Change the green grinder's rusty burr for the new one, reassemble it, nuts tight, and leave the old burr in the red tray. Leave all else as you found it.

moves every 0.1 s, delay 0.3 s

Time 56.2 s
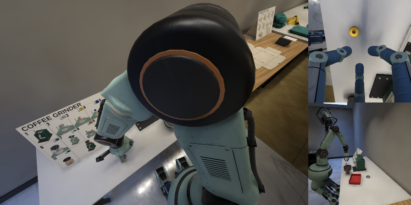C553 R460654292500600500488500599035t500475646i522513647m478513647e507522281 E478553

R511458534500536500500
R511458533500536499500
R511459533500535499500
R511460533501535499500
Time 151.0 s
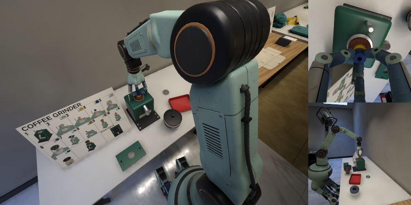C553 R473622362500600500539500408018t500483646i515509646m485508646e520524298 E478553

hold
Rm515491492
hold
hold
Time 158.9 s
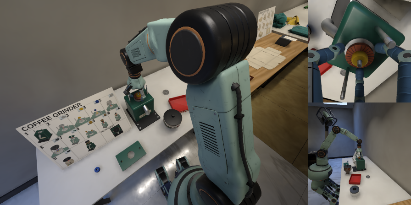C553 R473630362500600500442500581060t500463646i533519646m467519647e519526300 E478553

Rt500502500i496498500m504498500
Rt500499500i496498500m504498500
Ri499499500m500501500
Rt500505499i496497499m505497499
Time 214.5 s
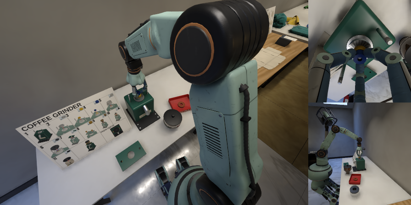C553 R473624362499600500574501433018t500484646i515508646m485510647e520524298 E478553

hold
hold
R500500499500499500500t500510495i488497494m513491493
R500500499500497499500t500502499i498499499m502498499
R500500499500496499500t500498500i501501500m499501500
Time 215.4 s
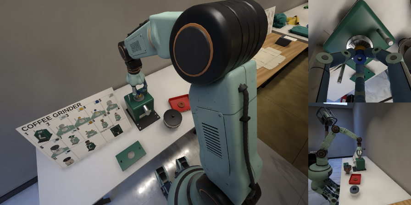C553 R473624362500600500577500436022t500482646i516509646m483511647e520524298 E478553

R500500500500441499500
R500500500500440499500t500498500i500501500
R500500500499439500500i501500500m500499500
R500499500499440500500i501500500
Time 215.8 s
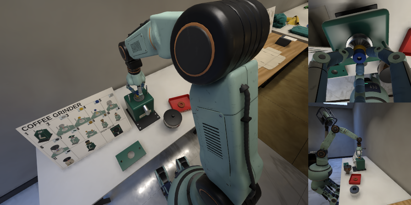C553 R474624362500600500600500501029t500478646i519511646m480513647e520524298 E478553

R500500501500440500500
R500500500500440500500
R500500500500440499500
R500500500500440499500
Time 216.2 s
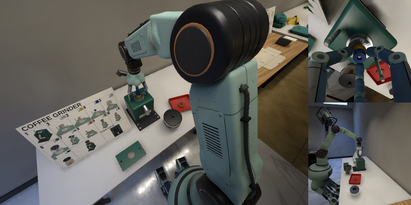C553 R474624362500600500562500579030t500477646i520511646m480512647e520524298 E478553

R500500500499441500500
R500500500499441500500
R500500500500440500500
R500500500500440500500
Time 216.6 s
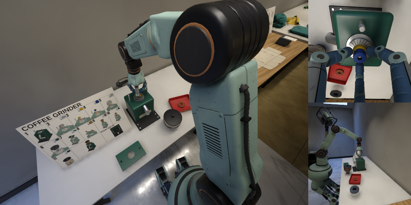C553 R474624362500600500477500597030t500477646i520511646m480512647e520524298 E478553

R500500500500439499500
R500500500500440499500
R499500500500440500500
R500500500500440500500
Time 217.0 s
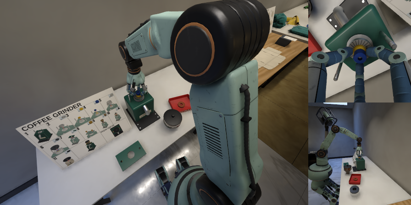C553 R474624362500600500410500543030t500477646i520511646m480512647e520524298 E478553

R500500500500439499500
R500500500500441499500
R500500500499440500500
R500500500499441500500
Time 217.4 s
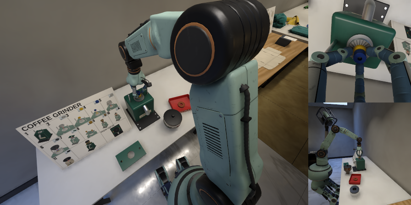C553 R474624362500600500410500455030t500477646i520511646m480512647e520524298 E478553

R500500500500440500500
R500500500500440500500
R500500500500444500500
R500500500500465500500
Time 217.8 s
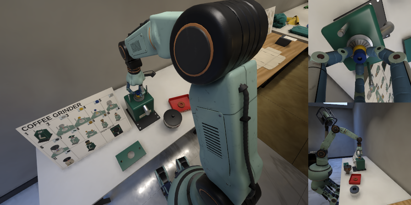C553 R473624362500600500478500402030t500477646i520511646m480512647e520524298 E478553

R500500500500488500500
hold
hold
R500500500500501500500t500504500i496498500m505497499
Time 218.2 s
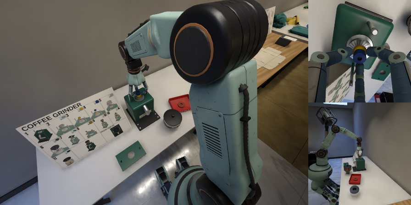C553 R473624362500600500541500409030t500477646i520511646m480512647e520524298 E478553

R500500500500502500500
R500500500500504500500t500504500m505497500
R500500500500509500500t500504500i496498500m499500500
R500500500500528500500t500504500i496498500m499500500
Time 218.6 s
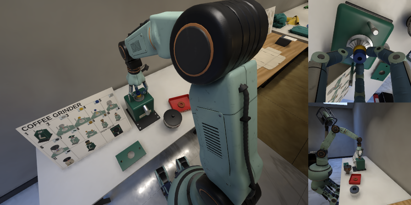C553 R473624362500600500541500409027t500479646i519511646m482511647e520524298 E478553

R500500500501548500500t500502499i497499499m504497498
R500501499500558500500t500507496i490495495m512493495
R500500499500559500500t500512494i483492490m519489491
R500500500500560500500t500515492i479491487m520488488
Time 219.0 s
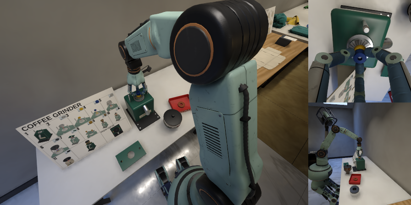C553 R473624362500600500512500401022t500482647i516509647m482510647e520524298 E478553

R500500500500561500500i480492488
R500500500500561500500i480493489
R499499500501561500500
R499499500501560500500
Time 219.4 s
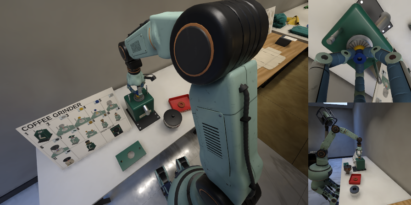C553 R474624362500600500431500428018t500483646i516506646m485509646e520524298 E478553

R500499501500559501500
R500499501500559501500
R500499501500561500500i479494489
R500499501500560500500
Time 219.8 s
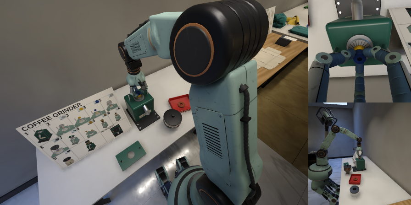C553 R473624362500600500400500510018t500483645i516506646m485509646e520524298 E478553

R500500501500559500500
R500500501501560500500
R500499501501561500500
R501499501500559501500
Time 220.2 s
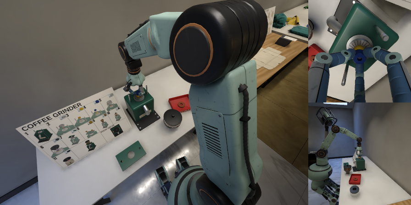C553 R473624362500600500445500584018t500483645i516506646m485509646e520524298 E478553

R501500501500560501500i479495489m519488488
R501499500501560500500
R501499500501560500500
R501500500500559500500
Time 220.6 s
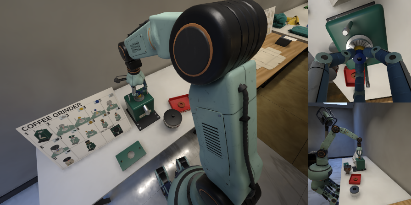C553 R473624362500600500531500595018t500483645i515507646m485509646e520524298 E478553

R501499500500560501500
R501499500500559500500
R501500500500560500500
R501500499501560500500
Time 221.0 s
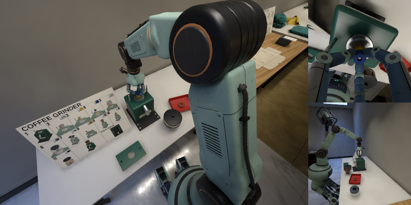C553 R473624362500600500594500535018t500483645i515507646m484509646e520524298 E478553

R501499499501556500500
R500499499500535500500
R500499499500513500500
hold
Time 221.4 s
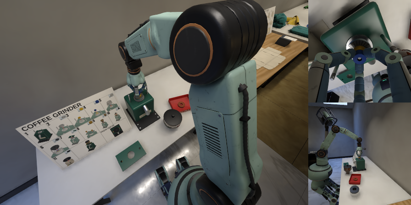C553 R473624362500600500586500449018t500483645i515507646m484508646e520524298 E478553

hold
R500499499500499500500t500510495i485495492m515491491
R500499499500497500500t500503499i494499498m505497498
R500499499500496500500t500499500i501501500m499500500
R500500499500491500500t500497500i503502500m498502500
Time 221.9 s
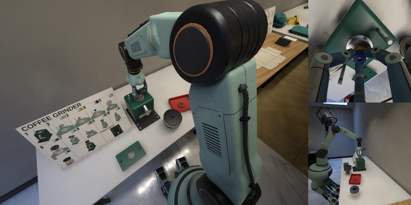C553 R473624362500600500573500432018t500483645i515507646m484509646e520524298 E478553

R500500499500471500500t500497500m497502500
R500500499500451500500m498502500
R500500500500443500500
R500500500500441500500i501501500m499501500
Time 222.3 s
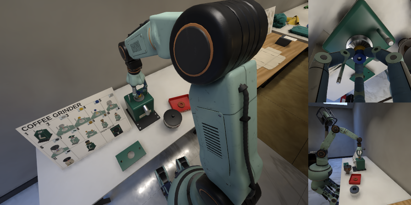C553 R473624362500600500578500437022t500481646i517508646m482509647e520524298 E478553

R500500500500441499500i501501500
R500500500500440499500
R500500500499441500500t500499500
R500500500499440500500t500498500i501501500
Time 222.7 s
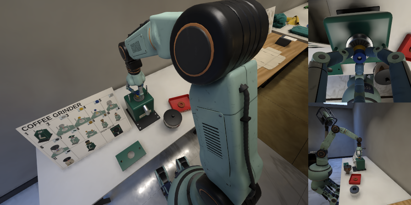C553 R473624362500600500599500512026t500479646i518509646m481511647e520524298 E478553

R500500501500441500500i501501501
R500500500500441500500
R500500500500441500500t500499501
R500500500500440500500i500501500
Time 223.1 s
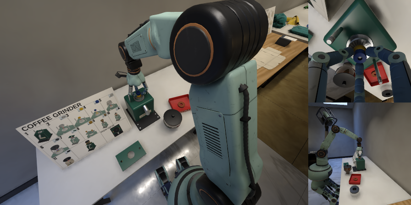C553 R473624362500600500552500586028t500478646i519510646m480511646e520524298 E478553

R500500500500439499500
R500500500500440499500
R499500500499441499500
R500500500499440500500
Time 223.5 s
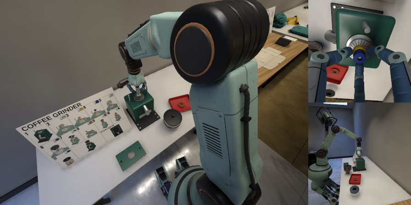C553 R473624362499600500466500594030t500477647i520511647m480511646e520524298 E478553

R500500500500440500500
R500500500500440500500
R500500500500440499500
R500500500500441499500
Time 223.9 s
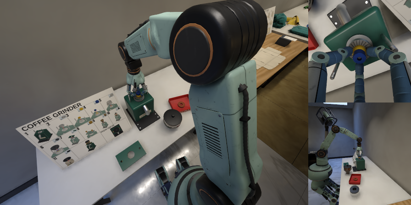C553 R473624362500600500405500532030t500477647i520512647m480511646e520524298 E478553

R500500500500440500500
R500500500500439500500
R500500500500440500500
R500500500500441499500
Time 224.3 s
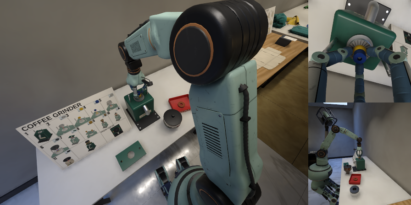C553 R473624362500600500416500446030t500477647i520512647m480511646e520524298 E478553

R500500500500441499500
R500500500499445500500
R500500500499465500500
R500500500500488500500
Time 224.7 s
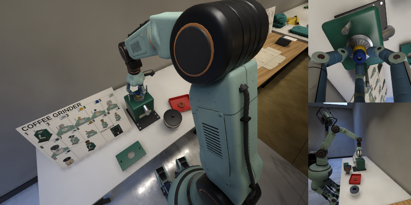C553 R473624362500600500490500400030t500477647i520512647m480511646e520524298 E478553

hold
hold
R500500500500501500500t500506500i496497500m504498500
R500499500500502500500
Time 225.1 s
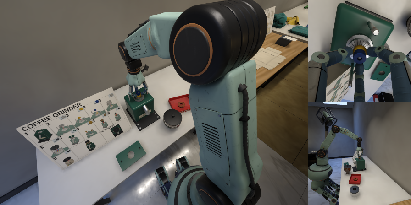C553 R473624362500600500542500409030t500477647i520512647m480511646e520524298 E478553

R500499500500504500500t500506500i496497500m504498500
R500500500500508500500t500501500i496497500m504498500
R500500500500526500500i498499500m501500500
R501500500500544500500t500510496i490495495m510494495
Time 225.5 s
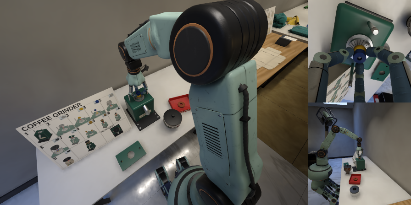C553 R473624362500600500541500409024t500480647i518510647m482510647e520524298 E478553

R501500500500553500500t500519491i480490488m518489488
R500500500501555500500t500524487i473487482m525484482
R499500500501555500500t500522488
R499499499500555501500m524483483
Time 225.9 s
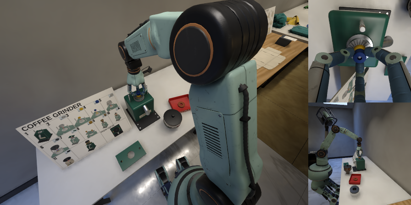C553 R473624362500600500505500400021t500481647i516508647m484510647e520524298 E478553

R499499500500555501500i474489483
R499499500500555500500
R499499500500554500500
R499499500500554500500
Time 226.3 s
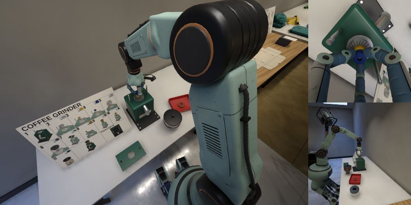C553 R473624362500600500430500428018t500484646i515507646m486510646e520524298 E478553

R500499500500554500500
R500499501501555501500
R500499501501555501500i474490484m523482483
R500499501500553500500
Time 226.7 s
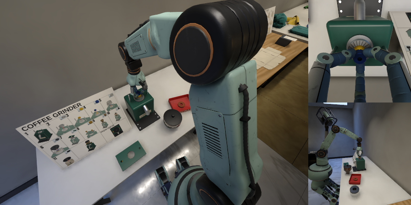C553 R473624362500600500400500502018t500484646i515507646m485510646e520524298 E478553

R500499501500542500500
R500499501500532500500
R500499501500527500500
R501499501501526500500
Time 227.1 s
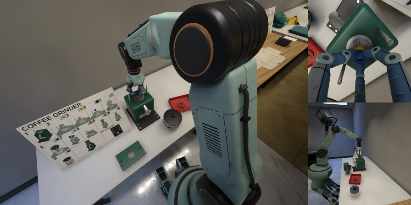C553 R473624362500600500432500574018t500484646i515507646m485510646e520524299 E478553

R501499500501525500500i474491484m523482483
R501499500500525501500
R501499501500525501500
R501499501500525500500t500518490i476493486m521482485
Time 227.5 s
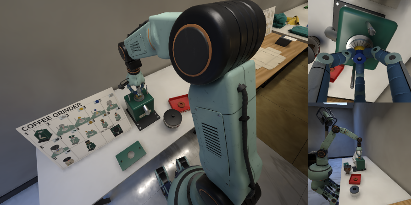C553 R473624362500600500470500595018t500484646i515507646m485509646e520524298 E478553

R501499500500525500500t500520488i473491483m523481482
R501499500501525500500
R501499500501526500500i473492483
R501499500500524500500t500520489
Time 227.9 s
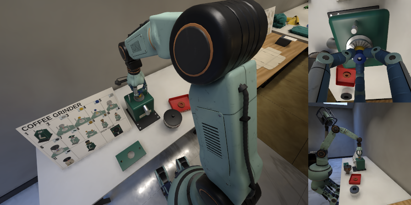C553 R473624362500600500508500600018t500484646i515507646m485509646e520524299 E478553

R501499500500518500500
R501499500500513500500
R500500500500494500500
Ri472493483m522479482
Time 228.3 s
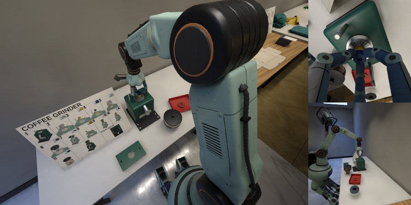C553 R473624362500600500543500590017t500484646i515507646m485510646e520524298 E478553

hold
hold
hold
R501500500500499500500t500510495i486495493m512489493
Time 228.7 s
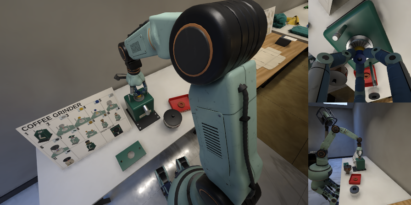C553 R473624362500600500544500590017t500484646i514508646m485509646e520524298 E478553

R501500500500498500500t500499500i499500500m501500500
Rt500498500i502501500m498501500
R500498500t500496500i503502500m497502500
R500489500t500490500i508506500m491505500
R503480500t500476500i521513500m480511500
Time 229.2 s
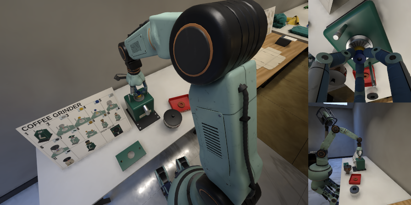C553 R473624362500600500542500591020t500482646i516508646m484510646e520524298 E478553

R516482504500499500500t500468500i528517500m472515500
R531491509t500471500i527516500m474514500
R543504513500499500500i517510500
R548514514500499500500
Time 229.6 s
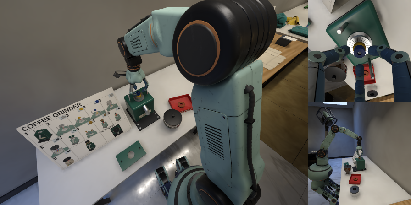C553 R474619362500600500542500591050t500466647i528516647m472517647e521523297 E478553

R550518514500498499500
R550518514500498499500
R549518515
R550519515500499499500
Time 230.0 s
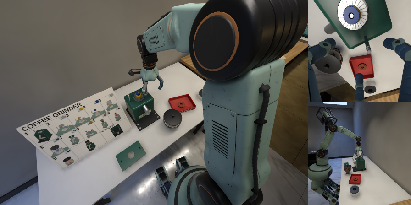C553 R493621368499600500540500592097t500443647i549528647m451528647e527521297 E478553

R550519515500498499500
R550519515
R550519514500499500500
R551518514
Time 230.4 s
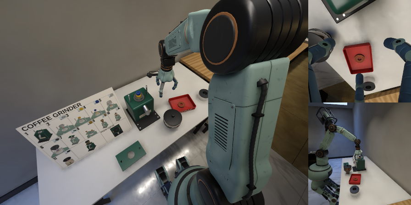C553 R515629375500600500538500593098t500443647i549528647m451528647e532522301 E478553

R549518514500498499500
R549519515
R550519515501499499500
R550518515501499500500
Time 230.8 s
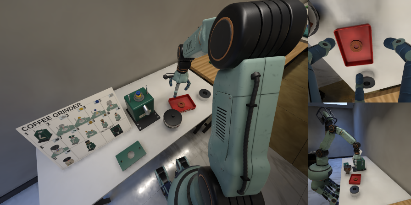C553 R537638381499600499536501593098t500443647i549528647m451528647e539526308 E478553

R549518515500498500500
R550518515500498499500
R550519515
R550519514501499499500
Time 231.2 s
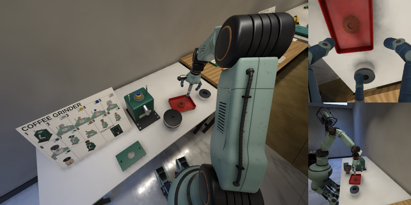C553 R558646388499600500534501594098t500443647i550528647m451528647e547532316 E478553

R548518514
R545517513500499500500
R537514511
R525509507501499499500
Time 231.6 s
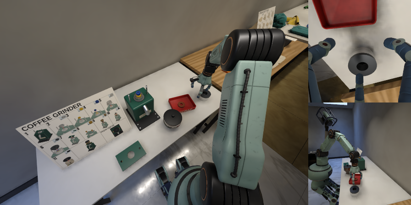C553 R580654395500600500532500595098t500443647i550528647m451528647e558542325 E478553

R512504504501499499500
R504501501
hold
hold
